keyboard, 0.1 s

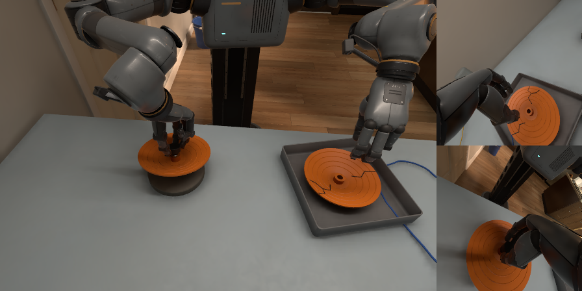R -104 436 410, -2 98 -21, 46 19 87, 26, tips 17 25 124, 25 68 125, 6 67 125, -13 40 67. L 290 380 362, 0 100 -1, 29 1 96, 40, tips 17 -18 124, 26 -75 124, 6 -75 124, -13 -41 67. Base. Camera 517, 0 73 69, 100 0 0

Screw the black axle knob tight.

R> f1 e2 x17 thumb 0 -1 0 index 0 2 0 middle 0 2 0
